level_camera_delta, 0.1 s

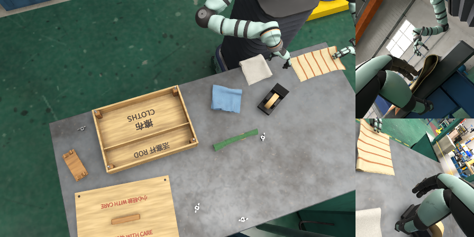R 470 1088 628, 0 100 0, 89 0 -46, 60, tips 13 3 105, 18 76 105, 4 76 105. L 849 1248 748, -77 56 -31, 52 83 21, 54, tips 13 -6 105, 18 -72 105, 3 -72 105. Base. Camera 2091, 1 95 31, 100 -1 0

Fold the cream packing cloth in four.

Ri500499500 L501497500500500500492t500495500i500505500m500505500 B500500500
